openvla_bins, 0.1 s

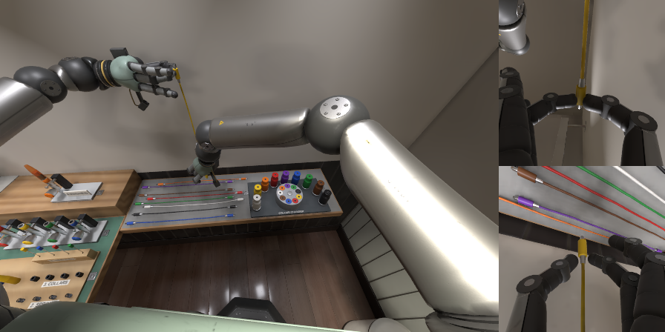R -183 24 712, -27 32 91, -81 43 -39, 11, tips 0 -14 145, 23 41 147, 0 15 147, -23 41 147. L -188 -243 438, 100 -7 6, -10 -72 68, 5, tips 0 10 130, 23 -84 143, 0 -13 131, -23 -77 145. Base. Camera 1513, 0 -69 -72

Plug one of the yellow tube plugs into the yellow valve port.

128 128 128 128 128 128 55 128 123 129 128 128 128 128 131 128 128 128 128 128 128 128 128 128 128 0 128 128 128 128 128 128 128 128 128 128 128 128 128 128 128
